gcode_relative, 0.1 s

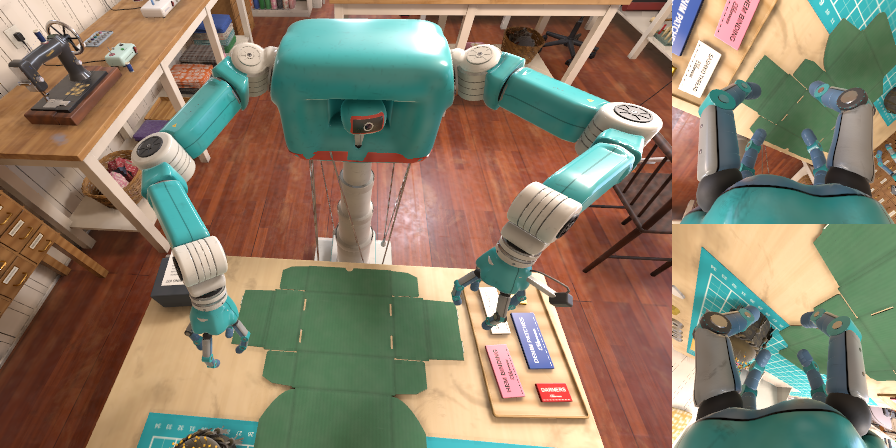R 644 -251 1045, 41 -1 -91, 0 100 -1, 61, tips 0 -42 123, 33 0 123, 0 33 123, -33 0 123. L 553 242 1123, 27 -12 -95, 96 -3 28, 71, tips 0 43 124, 40 0 124, 0 -41 124, -41 0 124. Base. Camera 788 0 1683, -58 -6 -81, -7 100 -2

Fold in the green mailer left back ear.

T1 G91 G1 X-0.5 Y0.3 Z-1.8 A0.0 B0.0 C0.0 S40.3
T1 M100 (thumb) 0.0 2.4 0.0
T1 M100 (index) -1.4 0.0 0.0
T1 M100 (middle) 0.0 -1.4 0.0
T1 M100 (ring) 1.4 0.0 0.0
T2 G91 G1 X14.3 Y-6.2 Z-12.2 A-1.6 B-0.6 C6.6 S59.6
T2 M100 (thumb) 0.0 1.8 1.0
T2 M100 (index) 14.4 0.0 3.0
T2 M100 (middle) 0.0 -14.7 3.0
T2 M100 (ring) -14.7 0.0 3.0
